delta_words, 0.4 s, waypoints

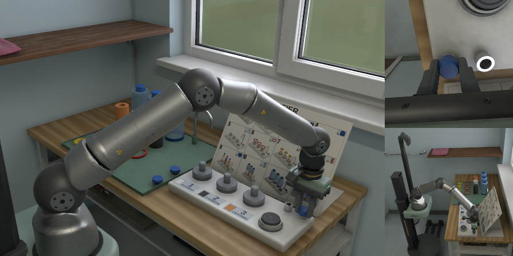R 332 710 987, 1 100 1, -73 0 68, 26. Base. Camera 765, 1 42 91, 100 -2 0

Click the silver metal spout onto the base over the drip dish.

R open 14 B500500500
